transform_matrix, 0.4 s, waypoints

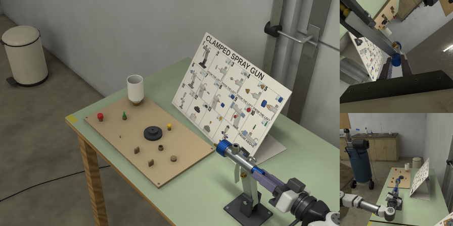R 984 171 167, 26 97 0, -85 23 48, 23. Base. Camera 229 -56 1030, 63 43 -65, 56 -83 -1
matrix: -0.460 -0.849 0.261 0.984 0.123 0.230 0.965 0.171 -0.879 0.477 -0.001 0.167; gripper: 0.023
base: 0.000 0.000 0.000

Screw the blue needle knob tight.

matrix: -0.951 -0.160 0.265 0.985 0.262 0.040 0.964 0.171 -0.165 0.986 0.004 0.167; gripper: 0.014
